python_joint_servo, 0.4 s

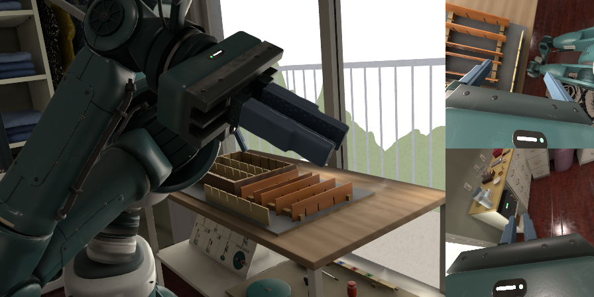R joints 117 146 -51 138 -100 90 44, 124 -575 404, 59 -65 -48, -81 -53 -26, 15. L joints 61 108 -66 135 -59 58 -54, 290 292 189, 16 -54 -83, -96 -28 0, 110. Torso joints 388. Base. Camera -31 -857 479, 25 94 -23, 95 -28 -11
right.servo_j([2.035, 2.541, -0.896, 2.403, -1.739, 1.570, 0.775])
right.gripper.move(0.015)
left.servo_j([1.060, 1.876, -1.155, 2.354, -1.036, 1.019, -0.951])
left.gripper.move(0.110)
torso.move(0.388)
base.move(0.000, 0.000, 0.000)

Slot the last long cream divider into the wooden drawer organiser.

left.servo_j([1.044, 1.877, -1.178, 2.355, -1.056, 0.988, -0.961])
left.gripper.move(0.070)
